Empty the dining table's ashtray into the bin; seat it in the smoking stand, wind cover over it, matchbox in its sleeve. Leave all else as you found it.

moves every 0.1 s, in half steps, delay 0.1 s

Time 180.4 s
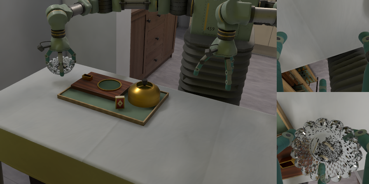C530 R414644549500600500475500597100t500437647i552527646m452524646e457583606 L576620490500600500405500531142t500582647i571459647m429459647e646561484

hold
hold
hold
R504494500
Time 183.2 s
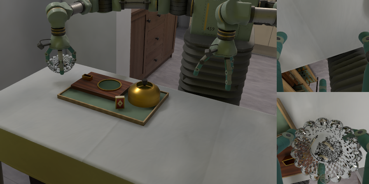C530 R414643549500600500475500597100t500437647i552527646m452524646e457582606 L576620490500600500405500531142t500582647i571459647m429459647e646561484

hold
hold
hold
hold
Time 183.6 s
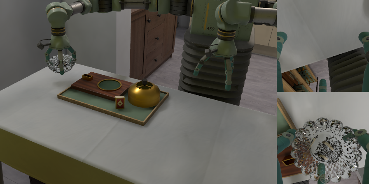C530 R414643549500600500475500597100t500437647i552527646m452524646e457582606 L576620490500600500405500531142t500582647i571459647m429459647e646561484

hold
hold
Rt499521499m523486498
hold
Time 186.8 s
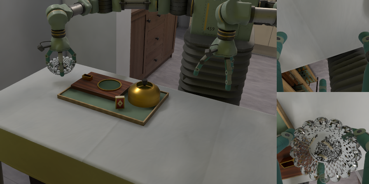C530 R414645549500600500475500597101t500435647i552525646m452522646e457583606 L576620490500600500405500531142t500582647i571459647m429459647e646561484

R498560506
R500550504500500500500
R502534504
R503524502
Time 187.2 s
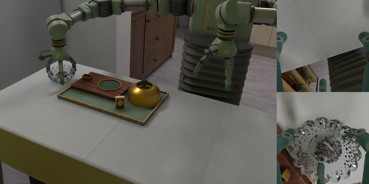C530 R413657549500600500475500597101t500435647i552525646m452522646e457587605 L576620490500600500405500531142t500582647i571459647m429459647e646561484

hold
R503502502
hold
hold
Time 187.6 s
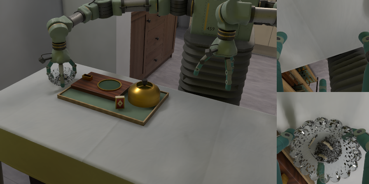C530 R413660550500600500475500597101t500435647i552525646m452522646e457588604 L576620490500600500405500531142t500582647i571459647m429459647e646561484

hold
Rt499520501i478487499m520488499
R503504502t500509501i490494501m509495500
Rt500499500i500500501m500500501
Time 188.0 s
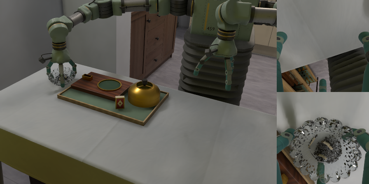C530 R413660550500600499475501597101t500435647i552525646m452522646e457588605 L576620490500600500405500531142t500582647i571459647m429459647e646561484

Rt500499500i501501501m499501501
Rt500498500i501501500m498501500
R502500501t500497500i501501500m498501500
Rt500494500i505505500m490508500
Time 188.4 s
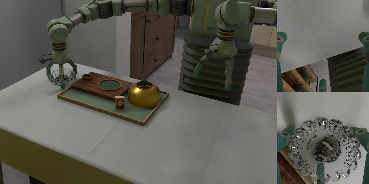C530 R413661550500600499475501597109t500432647i556527647m448523647e457588604 L576620490500600500405500531142t500582647i571459647m429459647e646561484

Rt500491500i509509500m487512500
Rt500497500i508509500m489512499
Rt500502500i502504500m497506499
Rt500504500i498501500m502501500
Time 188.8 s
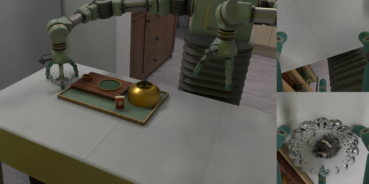C530 R413661550500600500475500597133t500425647i565536647m435536646e457588604 L576620490500600500405500531142t500582647i571459647m429459647e646561484

hold
Rt500501500
hold
R504496500
R504498500
R503500499
hold
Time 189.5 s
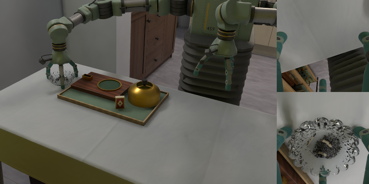C530 R413661550500600500475500597128t500428647i562536647m437536647e457588604 L576620490500600500405500531142t500582647i571459647m429459647e646561484

R503500499
R503500502
R503502502
hold
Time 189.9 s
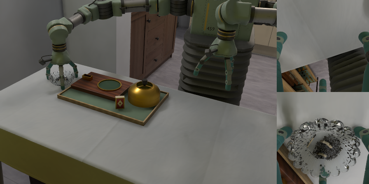C530 R413661549500600500475500597128t500428647i562536647m438536647e457589604 L576620490500600500405500531142t500582647i571459647m429459647e646561484

R503502502
R502496501
hold
hold
Rt500501500
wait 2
R503496502t500507500i493496500m507496500
Rt500511500i490494500m510494500
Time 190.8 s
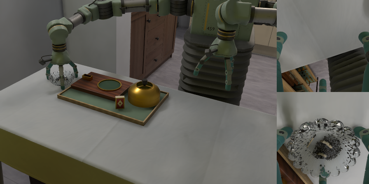C530 R413661549500600500475500597127t500429647i562536647m438536647e457589604 L576620490500600500405500531142t500582647i571459647m429459647e646561484

Rt500510500i490494500m510494500
Rt500507500i490494500m511494500
Rt500493500i501500500m511494500
Rt500494500i499499500m501500500
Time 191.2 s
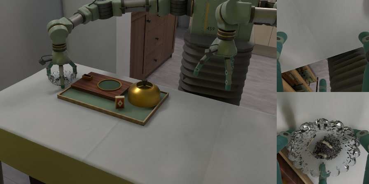C530 R413661550500600500475500597107t500438646i554532646m447530646e457589604 L576620490500600500405500531142t500582647i571459647m429459647e646561484

Rt500507501i486492500m512493500
Rt500521500i473485498m524487498
Rt500529499i465480495m533481494
Ri466480495m533482494
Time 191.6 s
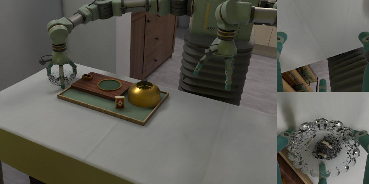C530 R413661550500600500475500597103t500437646i551530646m450528646e457589604 L576620490500600500405500531142t500582647i571459647m429459647e646561484

R502486501t500525499
R503466502t500525499i467480495
R504440500m533481494
R504418500
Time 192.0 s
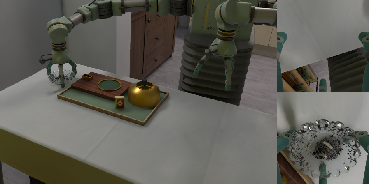C530 R413659550500600500475500597101t500439646i550531645m451528646e457588604 L576620490500600500405500531142t500582647i571459647m429459647e646561484

R506408499
R509414497
R509434497
R507460497
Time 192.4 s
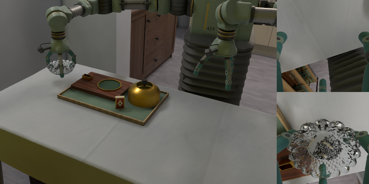C530 R414646549500600500475500597101t500439646i550531645m451528646e457584606 L576620490500600500405500531142t500582647i571459647m429459647e646561484

hold
hold
R504494500
hold
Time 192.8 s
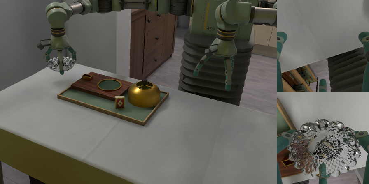C530 R414643549500600500475500597101t500439646i550531645m451528646e457582606 L576620490500600500405500531142t500582647i571459647m429459647e646561484

hold
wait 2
B498500499
B491498494
B480496486
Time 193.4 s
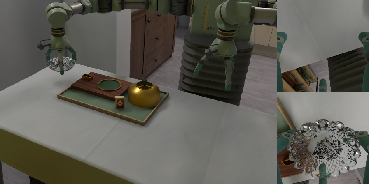C530 R414643549500600500475500597101t500439646i550531645m451528646e457582606 L576620490500600500405500531142t500582647i571459647m429459647e646561484

B468495477
B457494470
B448492464
B441491459
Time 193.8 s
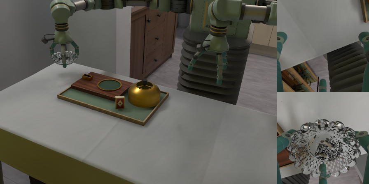C530 R413644568500600501480499598101t500439646i550531645m451528646e460582629 L572620501500600500407500536142t500582647i571459647m429459647e641561494

B437491456
B435491455
B436492455
B439492457
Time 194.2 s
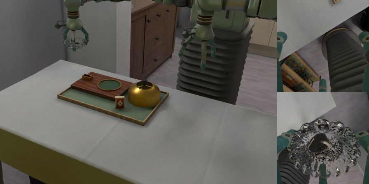C530 R417643625500600500494500600101t500439646i550531645m451528646e470582673 L564620536500600500413500549142t500582647i571459647m429459647e633561517

B444492461
B452493466
B461494472
B472495480
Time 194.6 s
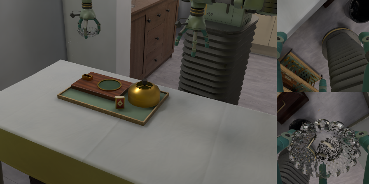C530 R426643671500600500506500600101t500439646i550531645m451528646e484582711 L562620566500600500419500559142t500582647i571459647m429459647e628561538

B484497489
hold
hold
hold
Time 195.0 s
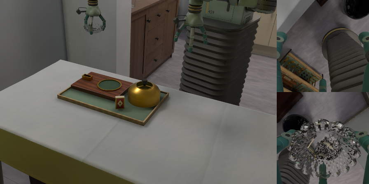C530 R430643686500600500510500599101t500439646i550531645m451528646e490582724 L562620575500600500422500562142t500582647i571459647m429459647e626561545

hold
hold
hold
hold
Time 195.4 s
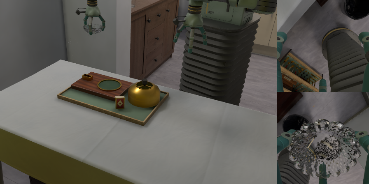C530 R430643685500600500510500599101t500439646i550531645m451528646e490582724 L562620574500600500421500562142t500582647i571459647m429459647e626561545

hold
R514508490497500501500 L503498499
R526524481494500501500
R545550467490502501500
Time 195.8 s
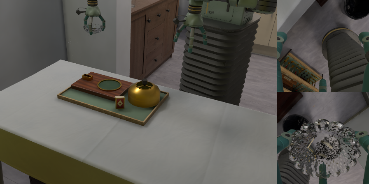C530 R430644685500600500510500599101t500439646i550531645m451528646e490582724 L562620575500600500421500562142t500582647i571459647m429459647e626561545

R558570454486502503500
R569586444484502502500
R575590439482502503500
R576592437482502503500
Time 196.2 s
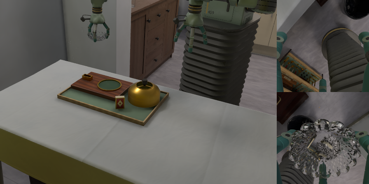C530 R437653679499600494511506599101t500439646i550531645m451528646e491586729 L562620575500600500421500562142t500582647i571459647m429459647e626561545

R576594437480502501500
R576594437480502501500
R575594439480502501500
R575594439482502503500
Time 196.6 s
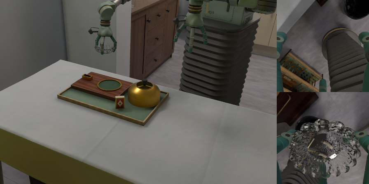C530 R449670668498599484512516598101t500439646i550531645m451529646e493591730 L562620575500600500421500562142t500582647i571459647m429459647e626561545

R575594439482502503500
R576594437482502503500
R576594437482502503500
R576594437482502503500
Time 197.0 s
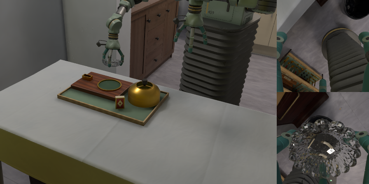C530 R462689656496596473513528595101t500439646i550531645m451529646e493598728 L562620575500600500421500562142t500582647i571459647m429459647e626561545

R576594437481500500500
R573594438480500501500
R573594438480502501500e516580456
R574592436475502503500
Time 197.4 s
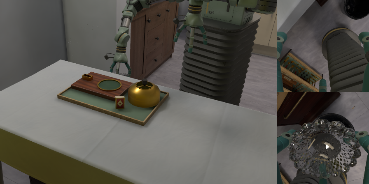C530 R474706645495593463513538592101t500439646i550531645m451529646e494610722 L562620575500600500421500562142t500582647i571459647m429459647e626561545

R575586439466502504500
R565566447453502506500
R554542461442500508500
R535512479435500508500
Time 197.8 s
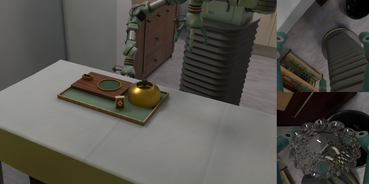C530 R486721634493584447513554583101t500440646i550531645m451529646e500625718 L562620575500600500421500562142t500582647i571459647m429459647e626561545

R519488493432500509500
R506468502431502511500
R501458503431502511500
R500446504431500511500
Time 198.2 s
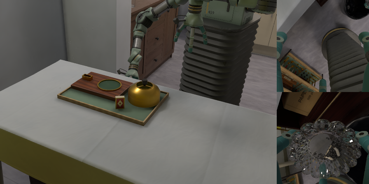C530 R490721630489558419510581557101t500440646i550531645m451529646e510636724 L562620575500600500421500562142t500582647i571459647m429459647e626561545

R501436506431500511500
R503424507431500511500
R505416508430500510500
R506406509430500510500
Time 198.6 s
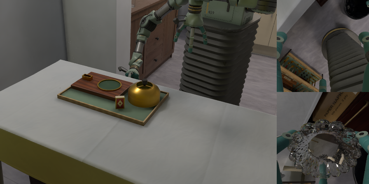C530 R489711630486522403506597522101t500440646i550531645m452529646e517643726 L562620575500600500421500562142t500582647i571459647m429459647e626561545

R505396510430500512500
R505386510430500512500
R505378510431500511500
R505372510431500511500
